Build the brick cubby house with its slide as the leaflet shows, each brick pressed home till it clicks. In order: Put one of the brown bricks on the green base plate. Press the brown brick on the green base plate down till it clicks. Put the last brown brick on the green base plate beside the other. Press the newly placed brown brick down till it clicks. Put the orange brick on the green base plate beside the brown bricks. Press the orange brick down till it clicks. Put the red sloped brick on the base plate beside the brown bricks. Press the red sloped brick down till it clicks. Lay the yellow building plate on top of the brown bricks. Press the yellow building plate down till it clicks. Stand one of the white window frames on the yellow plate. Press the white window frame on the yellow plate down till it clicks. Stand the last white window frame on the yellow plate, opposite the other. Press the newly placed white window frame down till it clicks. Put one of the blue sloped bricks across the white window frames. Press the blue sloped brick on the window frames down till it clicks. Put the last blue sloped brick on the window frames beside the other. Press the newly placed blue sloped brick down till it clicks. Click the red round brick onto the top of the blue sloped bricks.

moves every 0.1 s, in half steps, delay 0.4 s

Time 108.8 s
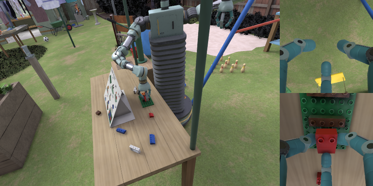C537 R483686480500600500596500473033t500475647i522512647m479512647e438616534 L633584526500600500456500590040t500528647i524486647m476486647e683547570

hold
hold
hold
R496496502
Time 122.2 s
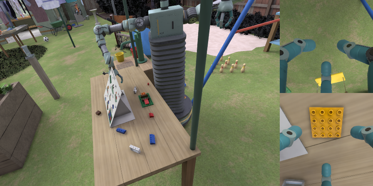C537 R413685552500600500553500585084t500450647i543525646m457525646e399575598 L632584526500600500456500590040t500528647i524486647m476486647e683547570

hold
R501508503
R501520503
R501536503
R501546503
R501550503
R501546503
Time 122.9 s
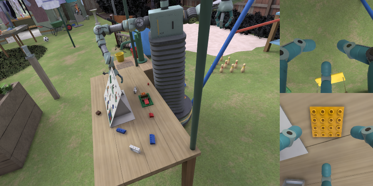C537 R413685552500600500553500585084t500450647i543525646m457525646e399575598 L632584526500600500456500590040t500528647i524486647m476486647e683547570

R501538503
R501528503
R501518503
hold
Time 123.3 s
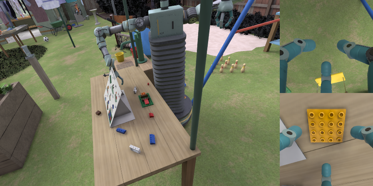C537 R413693552500600501553500585084t500450647i543525646m457525646e399581595 L632584526500600500456500590040t500528647i524486647m476486647e683547570

R502504501
hold
hold
hold
